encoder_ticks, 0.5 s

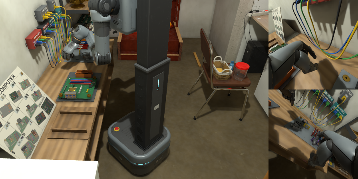R joints 56 77 -96 129 19 -31 59, 452 -123 154, 2 -1 -100, 73 69 1, 16, tips 17 24 108, 26 69 109, 6 44 75, -13 40 66. L joints -7 7 -23 103 -35 -101 130, 450 282 92, 36 6 -93, 28 -96 5, 8, tips 17 -28 123, 25 -60 123, 6 -44 74, -13 -41 66. Torso joints 762. Base. Camera -920 917 872, 58 -55 -60, -69 -73 0
2685,2920,952,3515,2262,1697,2720,16,17,24,108,26,69,109,6,44,75,-13,40,66,1973,2124,1791,3221,1647,902,3529,8,17,-28,123,25,-60,123,6,-44,74,-13,-41,66,762,0,0,2048

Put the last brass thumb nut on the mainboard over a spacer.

2694,2974,933,3520,2297,1752,2685,16,17,23,107,26,69,109,6,44,74,-13,41,66,2160,2038,1798,2945,1631,953,3723,15,17,-25,123,26,-68,125,6,-43,74,-13,-40,66,762,0,0,2048
